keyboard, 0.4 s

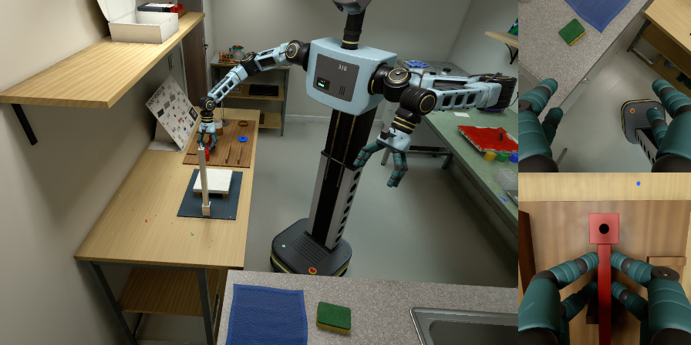R -233 835 1298, -1 96 -27, -100 0 5, 7, tips 19 -12 129, 19 12 130, -19 11 130, -19 -12 130. L 360 511 692, -34 91 -26, -60 0 80, 99, tips 19 58 131, 19 -57 131, -19 -58 131, -19 58 131. Base. Camera 886, 2 60 80, 100 -4 0

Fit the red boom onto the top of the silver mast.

R> d3 r55 s13 x7
